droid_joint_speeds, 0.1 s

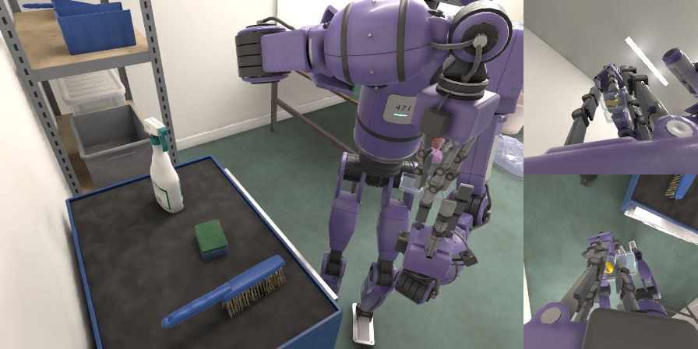R joints 109 49 -62 102 105 -101 117, 474 8 301, 3 3 -100, -60 -80 -4, 20. L joints 31 8 -22 82 12 85 -109, 468 48 261, -1 -3 100, -98 18 0, 46. Torso joints 525. Camera 1006 -161 680, -77 -20 -61, -25 97 0

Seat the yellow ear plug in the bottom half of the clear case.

[0.04, -0.01, 0.02, -0.04, 0.04, -0.05, -0.01, 0.85, 0.00, 0.00, 0.00, 0.00, 0.00, 0.00, 0.00, 0.71, 0.000]
